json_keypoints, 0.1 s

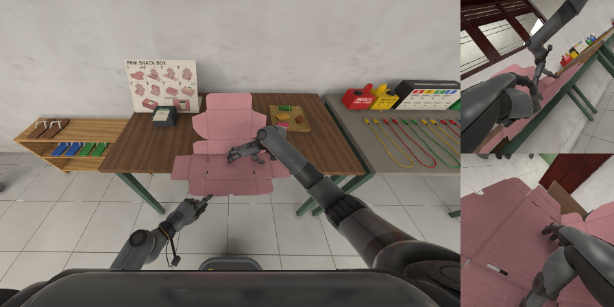R 578 -76 785, 4 0 -100, 7 100 0, 96, tips 17 -36 107, 32 130 107, 6 131 108, -20 131 104. L 350 116 796, 54 -40 -74, -57 47 -67, 0, tips 35 -77 95, 30 -110 121, 6 -40 65, -13 -38 59. Base. Head 0 52. Camera 126 1 1425, 62 0 -78, 0 -100 0
{"right": {"points": [573.1, -75.8, 905.0, 574.1, -134.1, 785.1, 582.6, -18.4, 785.1], "thumb": [16.9, -36.4, 106.9], "index": [31.8, 130.0, 106.5], "middle": [5.6, 130.9, 107.5], "ring": [-20.5, 130.6, 104.2]}, "left": {"points": [284.7, 164.1, 884.4, 344.0, 121.1, 788.9, 355.5, 111.7, 802.3], "thumb": [35.2, -77.4, 94.7], "index": [29.5, -110.2, 120.6], "middle": [5.6, -40.1, 64.8], "ring": [-13.0, -37.6, 58.9]}, "base": [0.0, 0.0, 0.000], "head": [0.000, 0.899]}

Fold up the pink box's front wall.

{"right": {"points": [572.1, -77.0, 903.4, 573.5, -135.0, 783.4, 582.3, -19.3, 783.6], "thumb": [16.5, -37.2, 106.3], "index": [31.9, 129.8, 107.3], "middle": [5.6, 131.0, 108.2], "ring": [-20.4, 130.6, 104.1]}, "left": {"points": [264.8, 144.8, 846.8, 334.0, 101.2, 758.4, 345.4, 93.9, 773.2], "thumb": [35.1, -77.5, 94.6], "index": [29.3, -110.6, 120.3], "middle": [5.6, -40.1, 64.7], "ring": [-12.8, -37.7, 58.9]}, "base": [0.2, 0.0, 0.000]}
